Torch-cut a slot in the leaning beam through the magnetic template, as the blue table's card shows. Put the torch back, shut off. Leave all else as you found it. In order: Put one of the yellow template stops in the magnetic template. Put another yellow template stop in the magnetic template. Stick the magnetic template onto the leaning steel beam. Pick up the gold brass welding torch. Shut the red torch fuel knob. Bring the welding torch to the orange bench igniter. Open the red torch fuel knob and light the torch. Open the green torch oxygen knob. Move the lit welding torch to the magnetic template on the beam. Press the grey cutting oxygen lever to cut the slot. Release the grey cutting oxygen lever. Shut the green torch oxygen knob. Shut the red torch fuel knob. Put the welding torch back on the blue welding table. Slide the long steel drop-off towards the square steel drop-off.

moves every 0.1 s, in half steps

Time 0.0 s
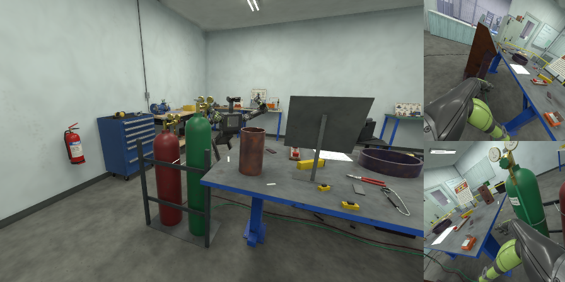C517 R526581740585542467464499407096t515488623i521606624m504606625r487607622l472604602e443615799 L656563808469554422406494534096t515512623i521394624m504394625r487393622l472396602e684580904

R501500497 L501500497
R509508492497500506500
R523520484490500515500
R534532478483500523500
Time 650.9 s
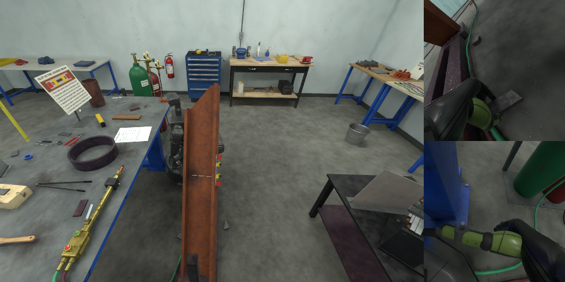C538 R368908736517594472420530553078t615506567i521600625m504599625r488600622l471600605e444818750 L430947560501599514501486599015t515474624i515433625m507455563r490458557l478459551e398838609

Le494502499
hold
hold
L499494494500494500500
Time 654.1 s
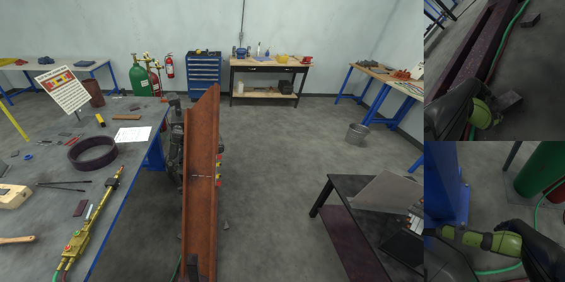C538 R368908735517595472420530553078t615506567i521600625m504599625r488600622l471600605e444818750 L429948539490599510428486568015t515474624i515433625m507455563r490458556l478458551e396834588

L497508496
L500508498
L500506500
L500494500
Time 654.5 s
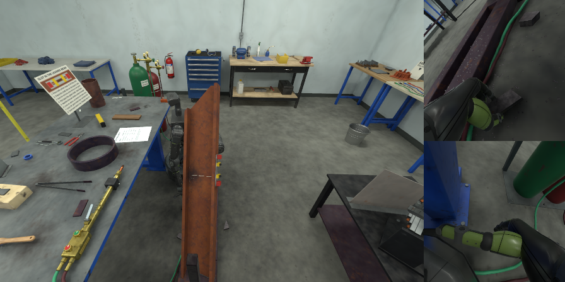C538 R369908736517594472420530553078t615506567i521600625m504599625r488600622l471600605e444818750 L429950539490599509428486568016t515475624i515434625m507455563r490458556l478458551e401835589

hold
hold
hold
hold
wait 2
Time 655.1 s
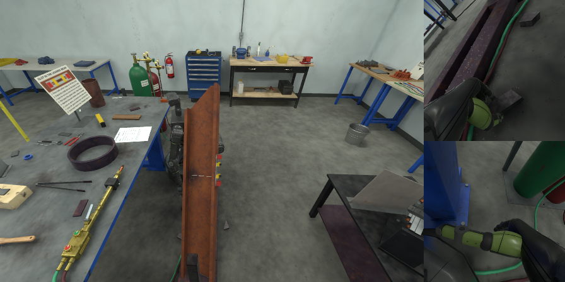C538 R368908735517595472420530553078t615506567i521600625m504599625r488600622l471600605e444818750 L429949539490599509428486568015t516475624i515433625m507455563r490458556l478458551e399834588

L500500498
L500504498
hold
hold
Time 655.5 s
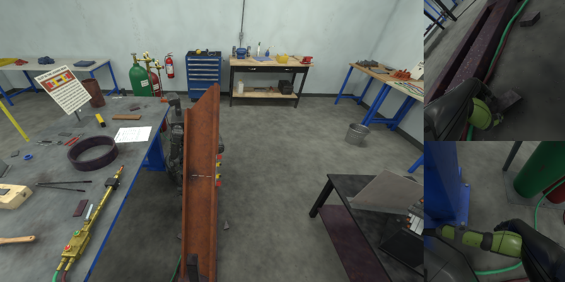C538 R368908736517594472420530553078t615506567i521600625m504599625r488600622l471600605e444818750 L429950539490599509428486568016t516475624i515434625m507455563r490458556l478458551e401835589

hold
L500496500
hold
hold
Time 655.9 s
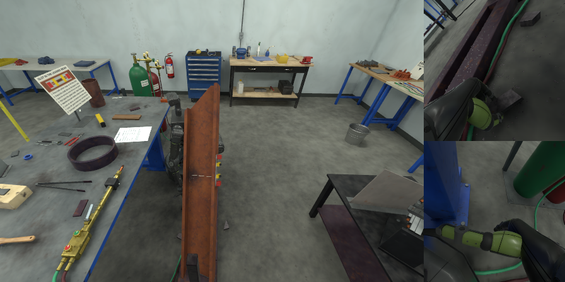C538 R368908735517595472420530553078t615506567i521600625m504599625r488600622l471600605e444818750 L429949539490599509428486568015t516475624i515433625m507455563r490458556l478458551e400835588

hold
L500500498t502469489i506531487r500499500
Lt500485496i502515496
Lt500501500i500499500r500501500
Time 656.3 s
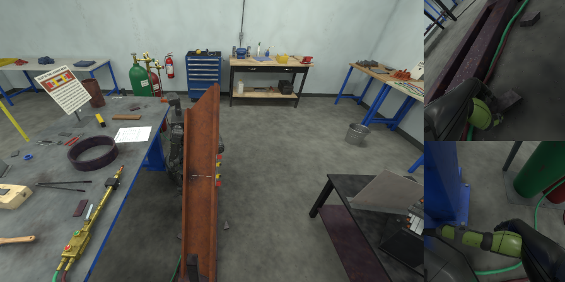C538 R368908735517594472420530553078t615506567i521600625m504599625r488600622l471600605e444818750 L429950539490599509428486568016t515476624i515433625m507455563r490457556l478458551e400835589

Lt500502500i500497500r500501500
Lt500504500i500495500
Lt500511500i500487500m500501504r500501502l500501501
Lt500515499i500486500m500501506r500501506l501502505
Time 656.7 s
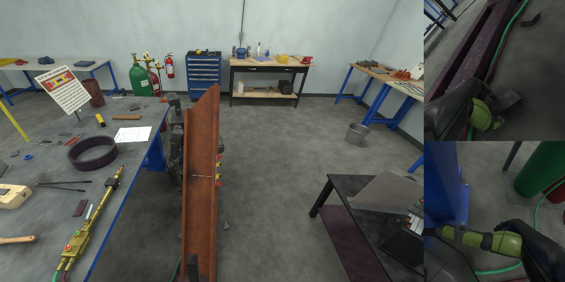C538 R368908735517594472420530553078t615506567i521600625m504599625r488600622l471600605e444818750 L429950539490599509428486568028t515483625i515424626m507456565r490459557l478459551e400835588

Lt500510500i500490500m500500507r500501505l500502504
Lt500503500m500500506l501502504
Lm500500506r500500502l500501504
Lr500500502
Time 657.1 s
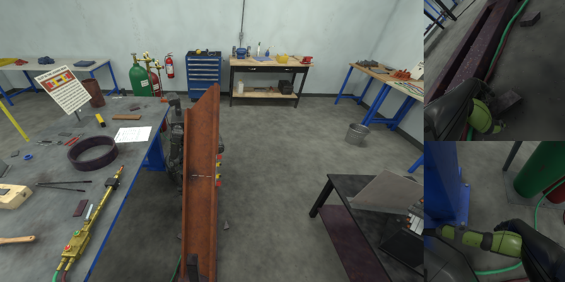C538 R368908735517594472420530553078t615506567i521600625m504599625r488600622l471600605e444818750 L429950539490599509428486568038t515489624i515417625m507456573r490459562l478461557e400835588

Lr500500502
Lr500500502l501500502
Lr500500502
Lr500500502
Lr500500502
L498492500e488498502
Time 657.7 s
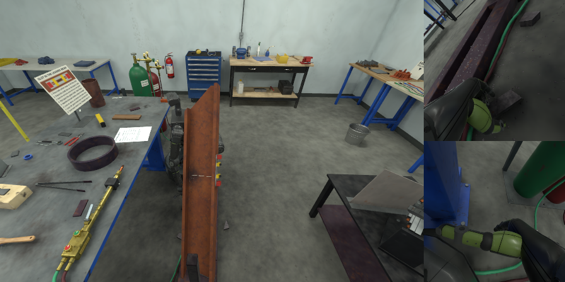C538 R368908735517594472420530553078t615506567i521600625m504599625r488600622l471600605e444818750 L429950539490599509428486568037t515489624i515417625m507456574r490459565l479461559e400835588

L500482502e468496505
L500476502e462496514
L501466508e461502538
L496454517e457504565
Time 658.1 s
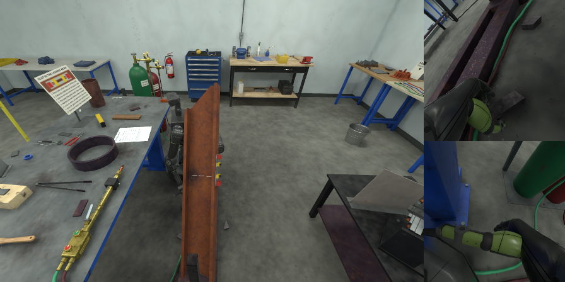C538 R368908735517594472420530553078t615506567i521600625m504599625r488600622l471600605e444818750 L429945540490599510428486568037t515489624i515417625m507456574r490460566l479461560e393834592

L490448526e457502577
L487452534e456494567
L488458542e456488555
L491464544e461484546
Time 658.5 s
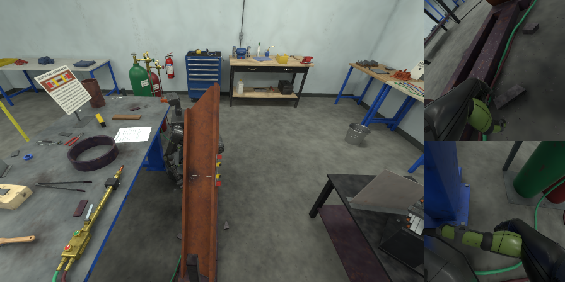C538 R368908736517594472421530553078t615506567i521600625m504599625r488600622l471600605e444818750 L427933548490599509428486568037t515489624i515417625m507456574r490460566l479461560e383833607

L492470540e467484535
L493476531e471486523
L497484523500500500500e480490513
Le491496505
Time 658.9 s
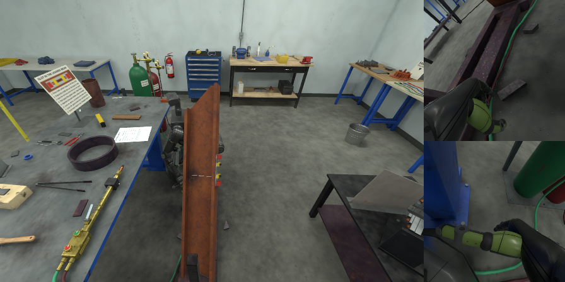C538 R368908736517594472420530553078t615506567i521600625m504599625r488600622l471600605e444818750 L425929554490599509428486568037t515489624i515417625m507456574r490460566l479461560e377830612

hold
hold
hold
hold
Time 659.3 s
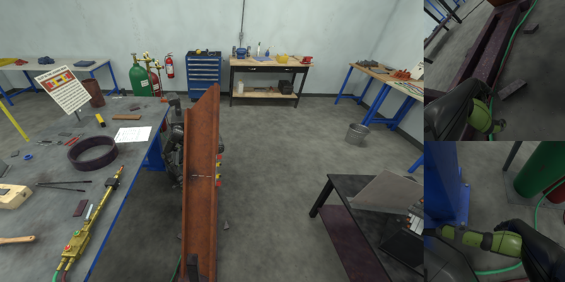C538 R368908735517594472420530553078t615506567i521600625m504599625r488600622l471600605e444818750 L426929554490599509428486568037t515489624i515417625m507456574r490460566l479461560e376830612

hold
hold
hold
hold
